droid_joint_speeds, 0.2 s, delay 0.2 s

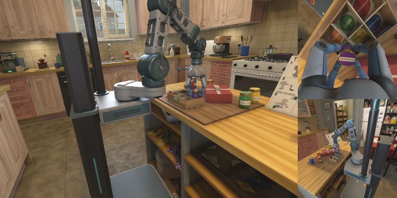R joints 53 -64 6 129 1 45 8, 444 -81 90, 0 -1 -100, 100 4 0, 56, tips 0 -38 157, 37 0 157, 0 37 157, -37 0 157. Torso joints 579. Base. Camera -132 -802 365, 34 88 -32, 92 -38 -6

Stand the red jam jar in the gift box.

[-0.01, 0.02, -0.21, -0.09, 0.00, 0.30, -0.01, 0.63, 0.000, 0.000, 0.000, 0.007, 0.000, 0.000, 0.000, 0.005, 0.000, -0.005, 0.000, 0.000, 0.000, 0.000, 0.000, 0.00]
